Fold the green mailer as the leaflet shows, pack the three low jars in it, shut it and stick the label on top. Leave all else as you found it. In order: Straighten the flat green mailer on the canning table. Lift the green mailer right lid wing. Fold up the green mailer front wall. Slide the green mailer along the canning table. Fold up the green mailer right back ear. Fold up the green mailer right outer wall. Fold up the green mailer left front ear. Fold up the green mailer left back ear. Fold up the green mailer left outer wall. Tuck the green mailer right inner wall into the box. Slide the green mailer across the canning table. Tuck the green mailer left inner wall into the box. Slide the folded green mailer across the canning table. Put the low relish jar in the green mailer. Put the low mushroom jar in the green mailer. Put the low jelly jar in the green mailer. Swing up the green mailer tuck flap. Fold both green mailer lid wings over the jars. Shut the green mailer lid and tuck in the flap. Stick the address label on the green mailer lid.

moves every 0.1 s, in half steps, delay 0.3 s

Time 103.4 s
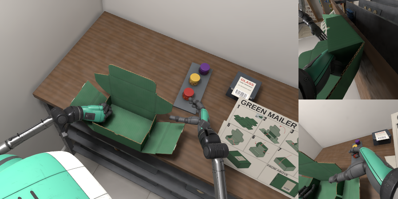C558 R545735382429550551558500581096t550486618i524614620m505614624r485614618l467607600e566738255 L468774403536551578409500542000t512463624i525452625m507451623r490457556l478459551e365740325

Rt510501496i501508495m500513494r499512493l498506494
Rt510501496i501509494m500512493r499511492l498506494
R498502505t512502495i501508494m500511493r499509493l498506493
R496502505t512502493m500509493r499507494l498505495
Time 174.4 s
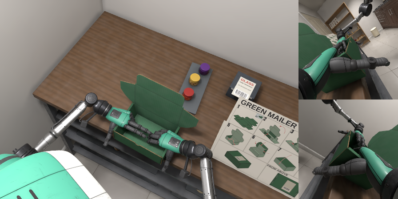C558 R524780364469592523418462542090t591488593i521593625m504593625r488577622l472582610e560743262 L495781375547585476424552538096t609504574i527356596m504347602r491470597l480469592e403752337

L496504505506498511500
L492506508511498520500
L490508509511498525500
L488508508509496524500
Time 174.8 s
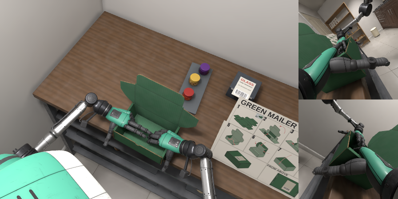C558 R524780364469592523418462542090t591488593i521593625m504593625r488577622l472582610e560743262 L495781375547585476424552538096t609504574i527356596m504347602r491470597l480469592e403752337

L487508510509496524500l500505495
L486510511510496526500
L487512510510496526500
L485514509510496526500
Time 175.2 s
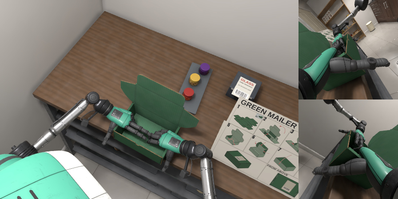C558 R525780364469592523418462542089t591488593i521593625m504592626r488577622l472582610e560743262 L493782376534593484417537542096t608505575i527356596m504344598r491469597l480469592e401750340

L485516509510496526500
L484520511508496526500m500508511
Rm500508498 L486524511507496523500
L487526510506494522500
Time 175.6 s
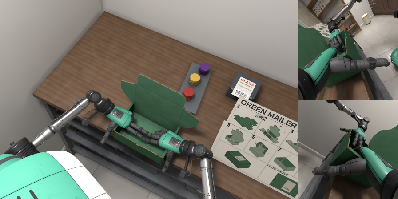C558 R525780364470593523417463542088t591488593i521593625m504588626r488577622l472582610e560743262 L491782377523597489414525544096t608505575i527356596m504338590r491469597l480469592e400748341

Rm501508498 L490528509m501508513
L491532509502494514500m500508513
L492534508501494512500m500508513
Rm499510499r500501500 L495532507501494512500m500507513
